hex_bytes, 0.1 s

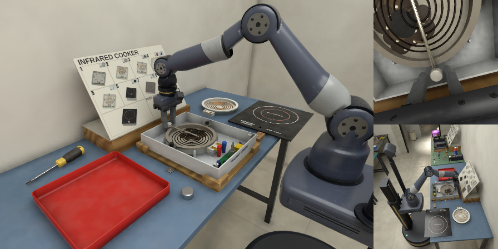R -71 409 824, 1 100 -1, -62 0 -78, 35. Base. Camera 466, 0 45 89, 100 0 0

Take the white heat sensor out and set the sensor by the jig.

7FF8077FF7FB7EB7FFFFF800800800
